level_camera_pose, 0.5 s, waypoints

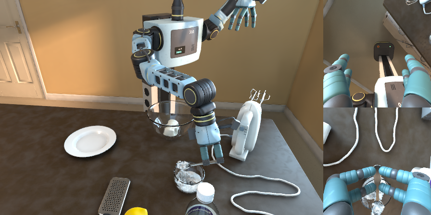R 152 457 470, 23 94 -25, -13 -23 -97, 4, tips 19 -10 109, 19 11 109, -19 10 109, -19 -9 109. L 380 163 1075, 0 100 0, -79 0 -62, 112, tips 19 66 131, 19 -66 131, -19 -66 131, -19 66 131. Camera 541, 0 49 87, 100 0 0
R538614367523594475487477403004t500500500i500500500m500500500r500500500 L595541519500600500421500438112t500500500i500500500m500500500r500500500

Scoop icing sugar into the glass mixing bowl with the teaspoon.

R539611367523594475487477403000t500509492i500487490m500487490r500512490
